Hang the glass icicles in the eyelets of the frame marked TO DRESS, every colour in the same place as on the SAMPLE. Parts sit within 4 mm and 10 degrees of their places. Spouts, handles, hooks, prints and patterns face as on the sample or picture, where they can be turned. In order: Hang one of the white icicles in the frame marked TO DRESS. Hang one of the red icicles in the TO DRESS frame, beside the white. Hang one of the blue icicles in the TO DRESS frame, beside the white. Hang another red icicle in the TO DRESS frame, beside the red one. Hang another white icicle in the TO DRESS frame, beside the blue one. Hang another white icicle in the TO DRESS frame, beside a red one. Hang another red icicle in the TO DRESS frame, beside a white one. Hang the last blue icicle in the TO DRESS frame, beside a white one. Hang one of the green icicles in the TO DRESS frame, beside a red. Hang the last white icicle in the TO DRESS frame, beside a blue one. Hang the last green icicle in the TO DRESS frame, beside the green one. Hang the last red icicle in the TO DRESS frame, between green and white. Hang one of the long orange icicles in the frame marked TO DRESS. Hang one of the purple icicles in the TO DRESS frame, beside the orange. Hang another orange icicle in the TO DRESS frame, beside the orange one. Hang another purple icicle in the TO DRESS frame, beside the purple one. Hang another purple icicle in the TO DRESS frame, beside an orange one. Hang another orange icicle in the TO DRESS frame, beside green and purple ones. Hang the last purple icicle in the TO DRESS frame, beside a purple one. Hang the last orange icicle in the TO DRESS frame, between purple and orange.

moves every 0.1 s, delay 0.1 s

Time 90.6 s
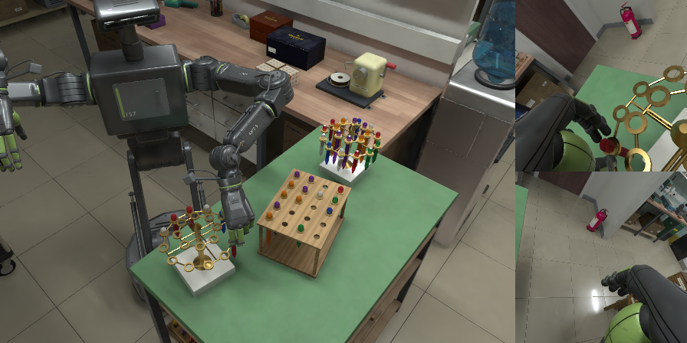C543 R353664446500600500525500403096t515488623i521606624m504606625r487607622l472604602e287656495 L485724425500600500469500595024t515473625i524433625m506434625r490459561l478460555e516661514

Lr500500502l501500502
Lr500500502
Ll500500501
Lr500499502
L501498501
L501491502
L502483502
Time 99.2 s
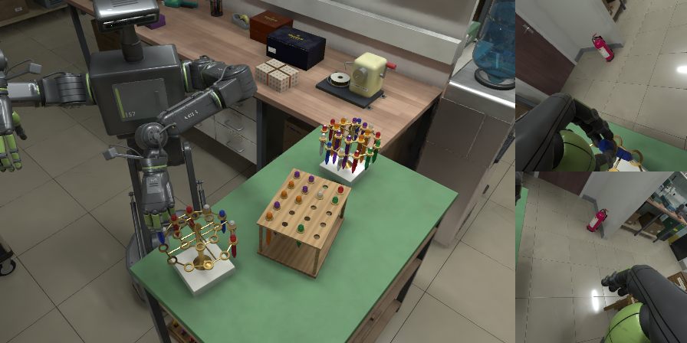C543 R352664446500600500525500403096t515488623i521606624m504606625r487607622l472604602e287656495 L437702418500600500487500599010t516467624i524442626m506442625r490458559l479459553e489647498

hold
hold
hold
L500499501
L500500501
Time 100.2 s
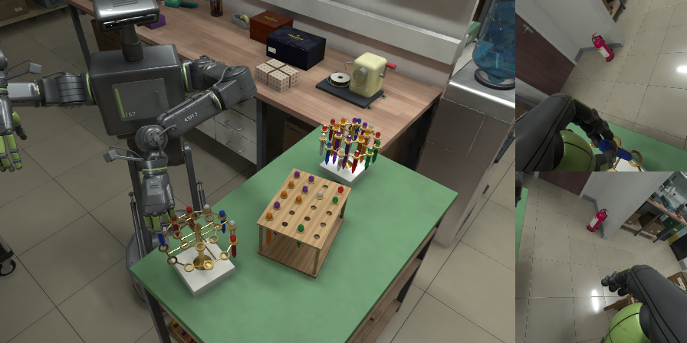C543 R353664446500600500525500403096t515488623i521606624m504606625r487607622l472604602e287656495 L437704418500600501487499599010t516467624i524442626m506442625r490458559l479459553e489648498

L500509502
L501513502
L502518502
L502524503
L501528503e501511497
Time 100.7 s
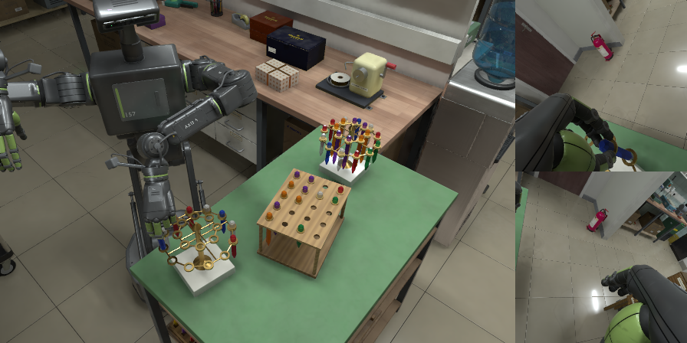C543 R353664446500600500525500403096t515488623i521606624m504606625r487607622l472604602e287656495 L437710418500600500487500599010t516467624i524442626m507442625r490458559l479459553e489651497

L501527502e499510496
L501522502
L501515503
L501508502t500495499i499503499m500502499
L501503502t500498500i500501500m500501500
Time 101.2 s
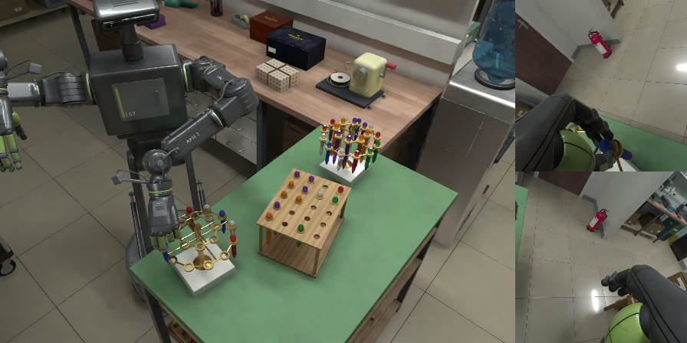C543 R353664446500600500525500403096t515488623i521606624m504606625r487607622l472604602e287656495 L437723419500600501487499599010t516467624i524442626m507442625r490458559l479459553e490656495

Lt500501500i500499500m500499500
Lt500503500i500497500m500497500
Lt500505500i500495500m500495500
Lt500506500i500492500m500492500r500501503l500501502
Lt500502500i500494500m500495500r500502503l500502503
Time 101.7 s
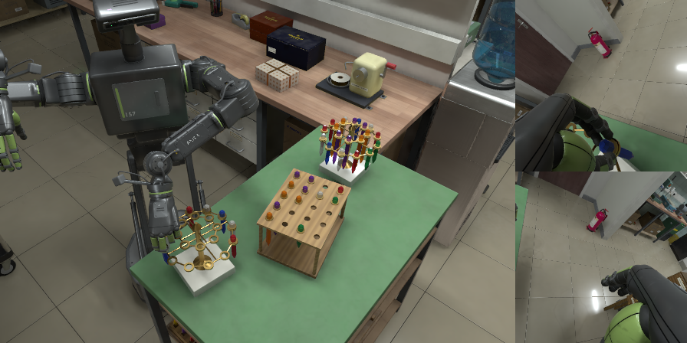C543 R353664446500600500525500403096t515488623i521606624m504606625r487607622l472604602e287656495 L437725419500600500487500599016t516470625i524440626m507439625r490458559l479459553e490657495

Li499497500r500502504
Lr500501503l501501503
hold
Lt499499500r500500502
Lr500500502l500500502
hold
L501497501
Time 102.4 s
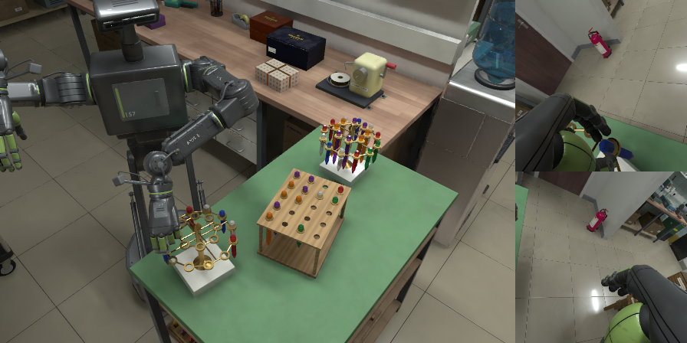C543 R353664446500600500525500403096t515488623i521606624m504606625r487607622l472604602e287656495 L437725419500600500487500599023t515472625i523434626m507434626r490460565l479461558e490657495

L501490501t500501500
L502482502
L507469503
L514461504499499500500e507481511
L526465506500498500500
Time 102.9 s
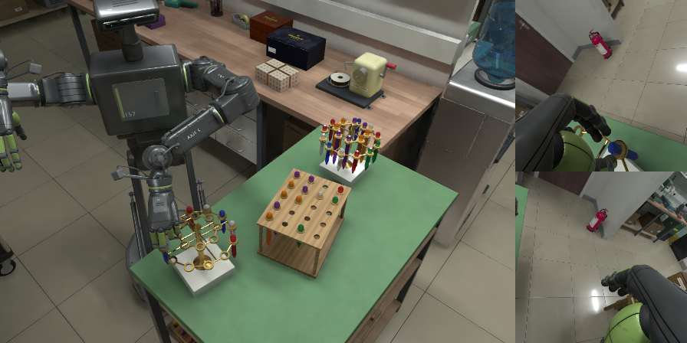C543 R352664446500600500525500403096t515488623i521606624m504606625r487607622l472604602e287656495 L438717419500600500487500599023t515473625i523434626m507434626r490460566l479461560e491654496

L538475509500497500500
L549487510500496501500
L555494510500496501500e531501523
L556499511500496500500e529502524
L555499511500496500500e528505524
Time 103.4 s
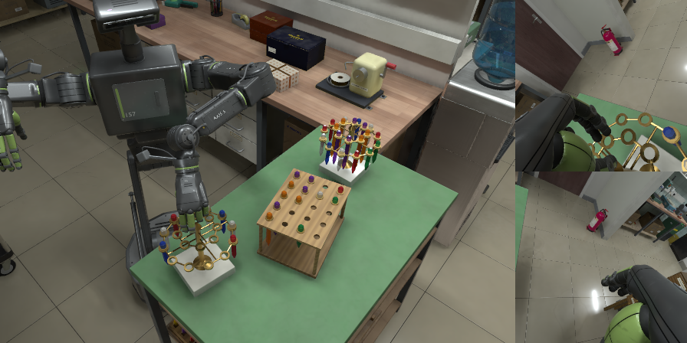C543 R353664446500600500525500403096t515488623i521606624m504606625r487607622l472604602e288656494 L460706422500600500481500598023t515473625i523434626m507434626r490460566l479461560e504650507

L555499512500496500500e526507524
L555499511500496500500e523507523
L555499511500496500500e521508523
L556499511500496500500e519508522
L556500511500496500500e516508521
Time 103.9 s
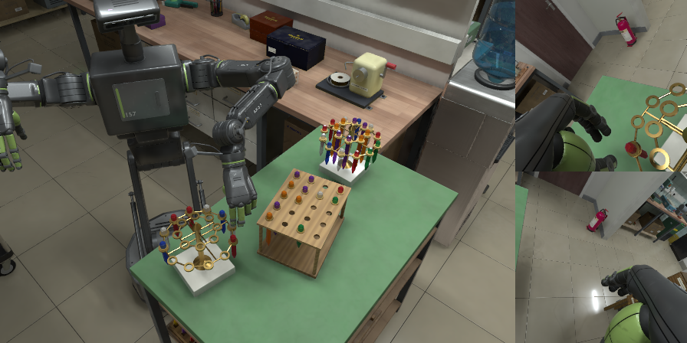C543 R353663446500600500525500403096t515488623i521606624m504606625r487607622l472604602e287656495 L489706427500600500474500597023t515473625i523434626m507434626r490460566l479461560e519653521

L556501511500496500500
L554505510500496500500
L552510510500496500500
L547520509500496499500
L541527508500496499500e507513509
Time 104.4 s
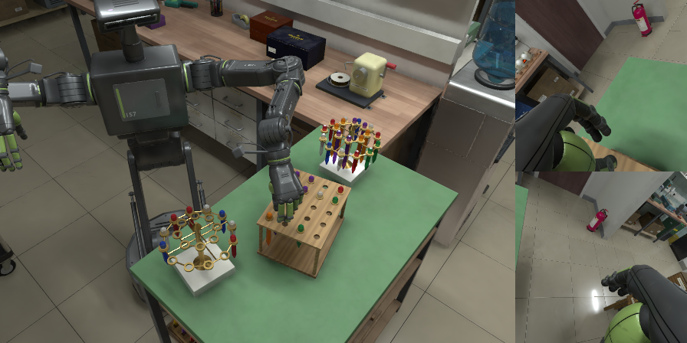C543 R353663446500600500525500403096t515488623i521606624m504606625r487607622l472604602e287656495 L519709432499600500467500594023t515473625i523434626m507434626r490460566l479461560e527659531

L529524506e504509504
L517515504499499500500
L508507503
hold
hold
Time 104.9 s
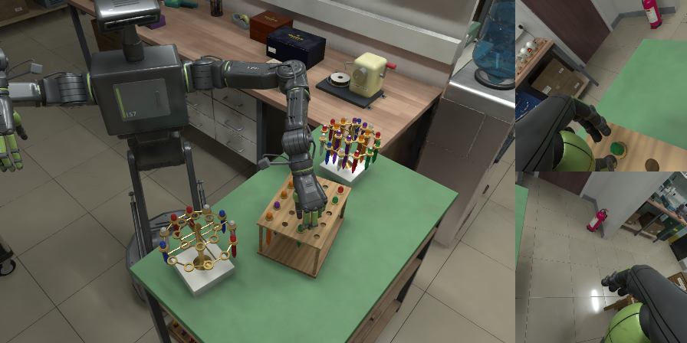C543 R353664446500600500525500403096t515488623i521606624m504606625r487607622l472604602e287656495 L534719435500600500463500593023t515473625i523434626m507434626r490460566l479461560e529664534

hold
L499499500
hold
L499501501
L497504501
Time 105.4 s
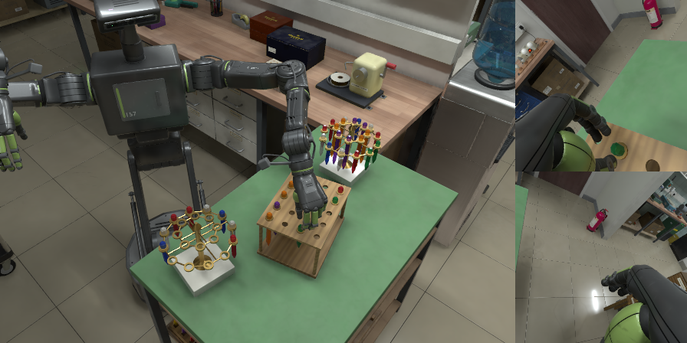C543 R353663446500600500525500403096t515488623i521606624m504606625r487607622l472604602e287656495 L534719434500600500463500593023t515473625i523434626m507434626r490460566l479461560e529664534

L497509500
L497512500
L498512501t500493500i500507500m500506500
L499508501
L500504501i500507500m500506500
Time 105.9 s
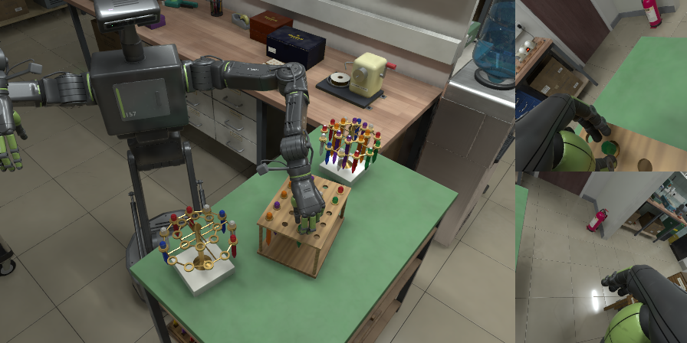C543 R353663446500600500525500403096t515488623i521606624m504606625r487607622l472604602e287656495 L532724434500600500463500593021t515472625i523435626m507435626r490460566l479461560e529665533

Lt500494499i500508499m500506499
Lt500498499i500503499m500501499
Lt501493498i500503499m500502499r500499499l500499499
Lt501491498r500500497l501500497
Li499503499m499503499
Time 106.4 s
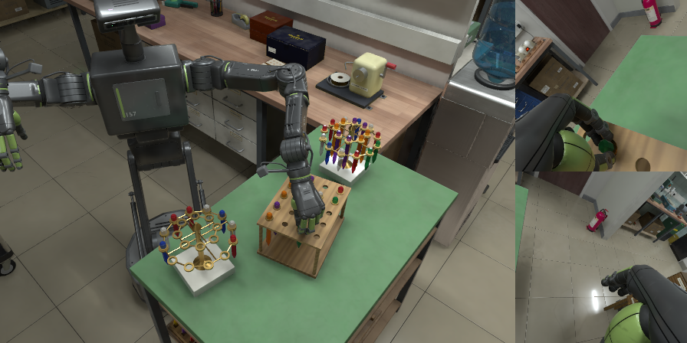C543 R353663446500600500525500403096t515488623i521606624m504606625r487607622l472604602e287656495 L532726434500600500463500593011t515467625i524442626m507440625r490460566l478461559e529666533

Lt501493498r500500497l501500497
Li499504498r500500497
hold
L498499501r500499498l500499498
hold
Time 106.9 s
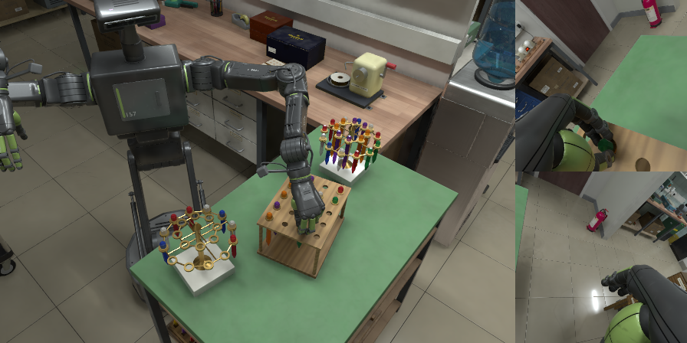C543 R353663446500600500525500403096t515488623i521606624m504606625r487607622l472604602e287656495 L532726434500600500463500593010t515466624i524442625m506440625r490460561l479461555e529666533

hold
Lr500499499l500499499
hold
L500497501
L499491501
L499481501
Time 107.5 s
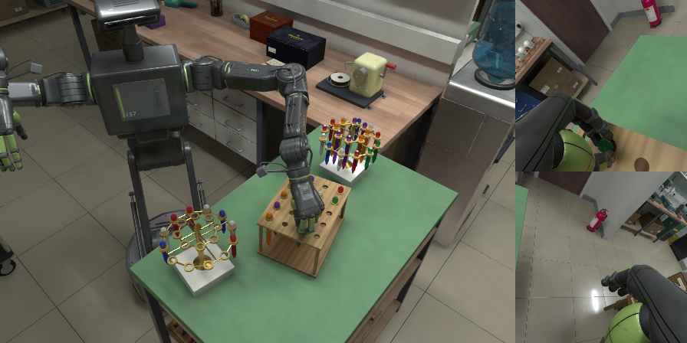C543 R353663446500600500525500403096t515488623i521606624m504606625r487607622l472604602e287656495 L532725434500600500463500593010t515466624i524442625m506441625r490459559l478459553e529666533

L499465501
L499453501e496482500
L497452500e495481499
L493459499e494484495
L485471495501502500500
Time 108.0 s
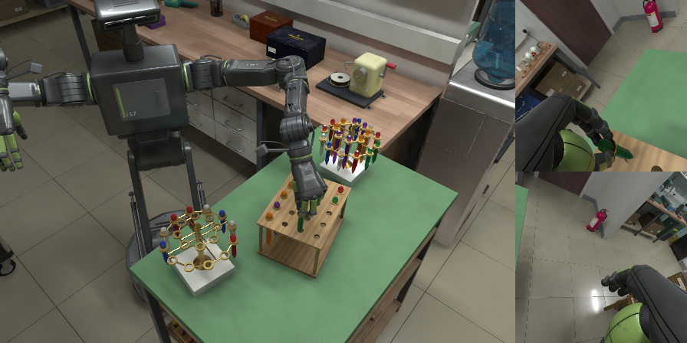C543 R353663446500600500525500403096t515488623i521606624m504606625r487607622l472604602e287656495 L532706434500600499463501593010t515466624i524442625m506441625r490459559l478459553e528659534

L477483491501503500500
L467493487500504500500
L458497483500505500500
L452499480500506500500e484493476
L449499479500506500500e481492474
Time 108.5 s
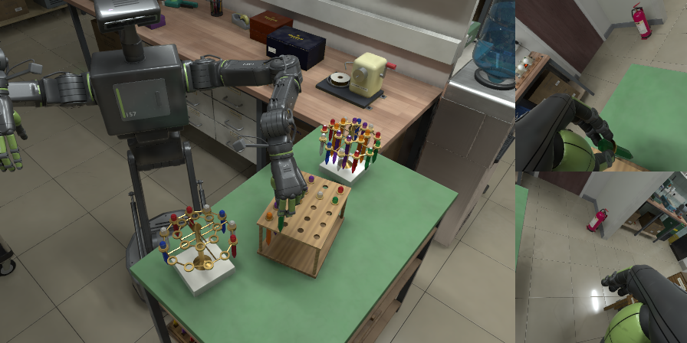C543 R353664446500600500525500403096t515488623i521606624m504606625r487607622l472604602e287656495 L515700427500600500470500595010t515466624i524442625m506441625r490459559l478459553e523655527

L447498479499507500500e479493473
L449498480499507500500
L453499481500506500500
L459501483500505500500
L468504488500504500500
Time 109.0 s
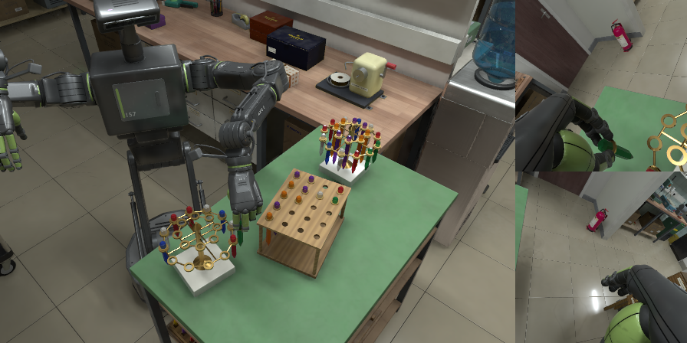C543 R353664446500600500525500403096t515488623i521606624m504606625r487607622l472604602e287656495 L488700415500600500481500598010t515466624i524442625m506441625r490459559l478459553e512652513

L478504492
L488503496499501500500
L496502499
hold
hold
